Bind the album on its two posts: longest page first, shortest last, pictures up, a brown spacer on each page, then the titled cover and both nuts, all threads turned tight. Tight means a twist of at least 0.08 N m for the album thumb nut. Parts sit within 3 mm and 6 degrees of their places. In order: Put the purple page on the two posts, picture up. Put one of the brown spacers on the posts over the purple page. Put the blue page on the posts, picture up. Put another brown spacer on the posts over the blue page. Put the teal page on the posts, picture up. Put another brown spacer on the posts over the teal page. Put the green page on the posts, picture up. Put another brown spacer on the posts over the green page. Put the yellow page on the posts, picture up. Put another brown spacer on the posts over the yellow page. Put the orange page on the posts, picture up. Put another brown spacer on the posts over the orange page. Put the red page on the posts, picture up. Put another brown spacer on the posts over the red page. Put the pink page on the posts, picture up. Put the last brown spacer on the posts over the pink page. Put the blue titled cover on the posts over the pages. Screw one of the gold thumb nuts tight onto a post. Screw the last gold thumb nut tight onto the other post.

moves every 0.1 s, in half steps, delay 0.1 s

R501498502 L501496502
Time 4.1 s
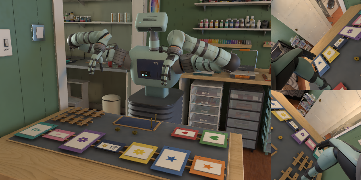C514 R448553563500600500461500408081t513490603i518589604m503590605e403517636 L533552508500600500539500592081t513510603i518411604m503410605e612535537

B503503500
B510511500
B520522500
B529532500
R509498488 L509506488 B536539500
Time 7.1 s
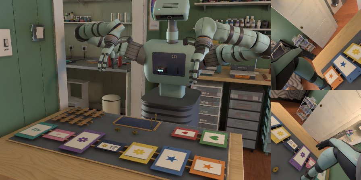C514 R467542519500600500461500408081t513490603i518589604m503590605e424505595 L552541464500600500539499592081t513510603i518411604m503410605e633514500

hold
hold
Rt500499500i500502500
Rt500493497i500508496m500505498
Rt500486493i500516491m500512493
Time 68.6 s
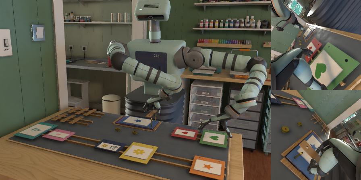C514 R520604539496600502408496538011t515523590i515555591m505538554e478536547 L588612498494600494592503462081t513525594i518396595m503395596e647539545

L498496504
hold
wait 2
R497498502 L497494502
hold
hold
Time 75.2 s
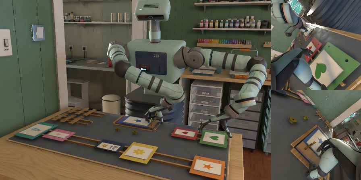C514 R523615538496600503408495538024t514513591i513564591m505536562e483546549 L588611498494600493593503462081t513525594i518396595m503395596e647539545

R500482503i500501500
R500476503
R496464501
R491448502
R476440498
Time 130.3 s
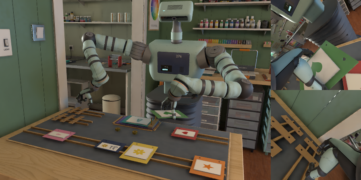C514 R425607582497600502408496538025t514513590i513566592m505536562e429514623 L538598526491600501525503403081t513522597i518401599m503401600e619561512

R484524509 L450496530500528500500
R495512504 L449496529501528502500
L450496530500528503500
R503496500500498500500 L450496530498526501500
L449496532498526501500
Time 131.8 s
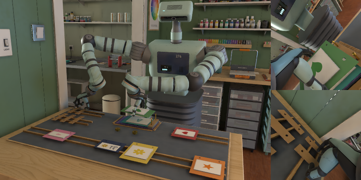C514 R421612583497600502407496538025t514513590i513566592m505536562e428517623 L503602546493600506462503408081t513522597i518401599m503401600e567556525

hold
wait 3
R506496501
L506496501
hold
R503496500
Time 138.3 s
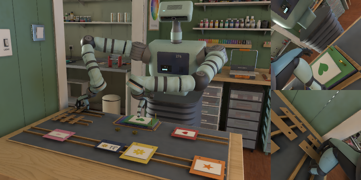C514 R423612582497600501407496538011t514523590i515555592m505537555e428517622 L507599536496600504480503402081t513526594i518396595m503395596e573554519

R555440476 L502472450500462500500
R576452467 L501472452500462500500
R588470460 L500472450500462503500
R594484458 L500472450500462503500
R598492457 L501472452498462501500
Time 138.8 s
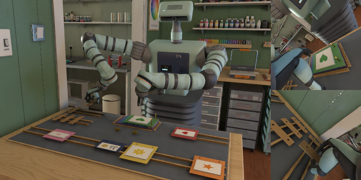C514 R441602574496600501407496538011t514523590i515555592m505537555e430514614 L507592523495600502513503401081t513526594i518396595m503395596e579551515

R598496457 L501470452498462501500
R598498457 L499470453500462503500
R598498457 L500470454500462503500
R598496457 L502470453498462501500
R598496457499500498500 L501472452498462501500
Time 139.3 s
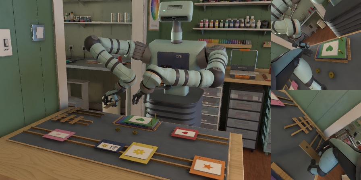C514 R470601561496600502408496538011t514523590i515555592m505537555e442519582 L506584508493600499551503414081t513526594i518396595m503395596e586547511

R598498457 L501472452498462501500
R598498457 L499472453498462501500
R598498457 L499470453497462502500
R597498456 L499470453497462502500
R597496456 L499470453498462501500
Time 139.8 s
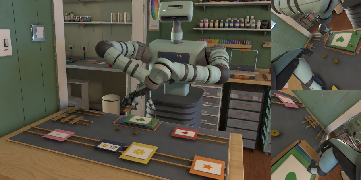C514 R497602549496600502408496538011t514523590i515555592m505537555e463524563 L505577494493600496578503438081t513526594i518396595m503395596e591543509

R594496458 L499474456498464501500
R588500463 L499482463498468501500
R574504468 L500490470498474501500
R549506478 L499500483498484501500
R524506489 L498504494
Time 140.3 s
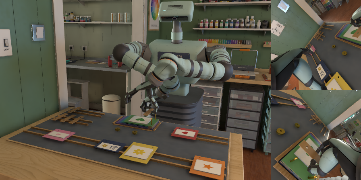C514 R519603539496600502408496538011t514523590i515555592m505537555e483527554 L505574484494600494592503461081t513526594i518396595m503395596e592540508

R508504497 L498502501500498500500
L500498503
hold
hold
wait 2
L498498504
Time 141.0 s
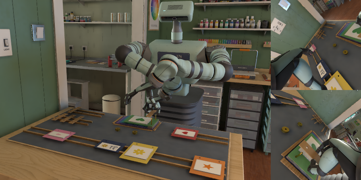C514 R520604539497600501407496538011t514523590i515555592m505537555e484528554 L505575484494600494592503462081t513526594i518396595m503395596e592540508

R497498502
hold
hold
hold
R514500499500502500500
R525502496501502502500e525516496
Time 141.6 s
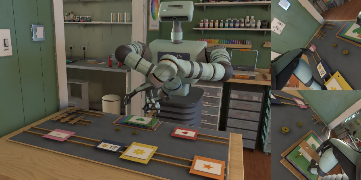C514 R520604539497600501408496538011t514523590i515555592m505537555e485528553 L505575484494600494592503462081t513526594i518396595m503395596e592540508

R518502497 L501496504
R506504501
R500504503
R498502501
R498502501
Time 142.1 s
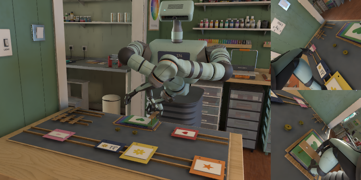C514 R523605538496600502408495539011t514523590i515555592m505537555e487530553 L505575484494600494592503462081t513526594i518396595m503395596e592540508

R500502503
hold
R500500503
hold
R500498500
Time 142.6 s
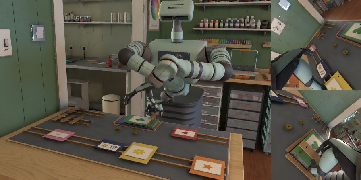C514 R523606538496600502408495539011t514523590i515555592m505537555e488531553 L505575484494600494592503462081t513526594i518396595m503395596e592540508

R501498502
R501500504
R500504503
R498506501
R498506501
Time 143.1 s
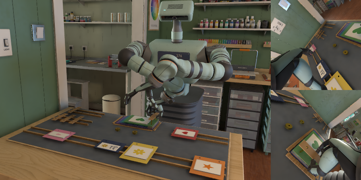C514 R523607538496600502408495539011t514523590i515555591m505537555e488532553 L505575484494600494592503462081t513526594i518396595m503395596e592540508

R500504503
hold
hold
hold
R500500503
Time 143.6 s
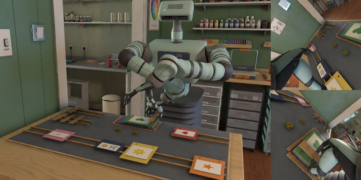C514 R523608538496600502408496539010t514523590i515555591m505537555e488533553 L505575484494600494592503462081t513526594i518396595m503395596e592540508

hold
hold
R500498503
hold
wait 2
R501506502
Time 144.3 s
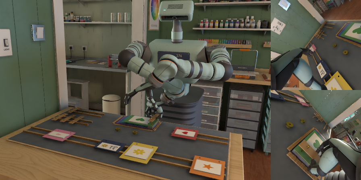C514 R523609538496600502408496539010t514523590i515555591m505537555e488533553 L505575484494600494592503462081t513526594i518396595m503395596e592540508

R501512502
R500514503
R500512503
R500508503
hold
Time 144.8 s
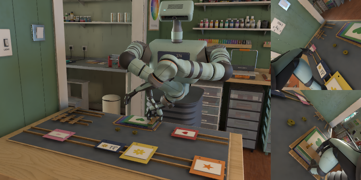C514 R523613538496600502408495539010t514523590i515555591m505537555e489536553 L505575484494600494592503462081t513526594i518396595m503395596e592540508

hold
hold
R498496501t500501500i500497499 L503508500
Rt501500500i500499500 L508524497
Rt500499500i500501500 L515546493
R501496502t499498500i500502500 L521562489
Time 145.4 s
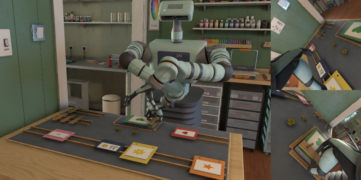C514 R523613538496600502408496539011t515522591i514555592m505537555e489536553 L506579483494600494592503462081t513526594i518396595m503395596e593544509

Rt499497500i500502500 L523568487
Rt500497500i500503500 L523566490497500500500
R500496503t499492501i499508500m500500503 L515550493
R500494503t499494500m500500505 L509528498
R500490503m500500505 L504510502
